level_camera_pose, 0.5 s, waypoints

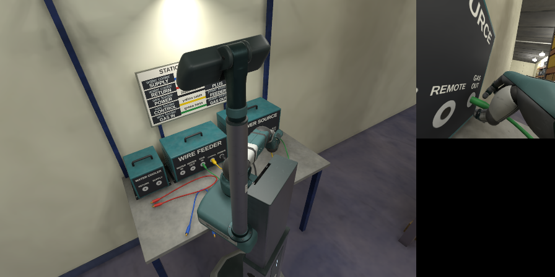R 411 1046 1379, 8 67 74, 68 -57 45, 18, tips 16 24 124, 15 70 125, 7 43 67. Base. Camera 1977, -6 59 80, 100 10 0
R603762595508567574568443545018t500500500i500500500m500500500 B500500500

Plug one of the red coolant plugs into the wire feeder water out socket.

R603757591508567573569443545017t500501500m500500507
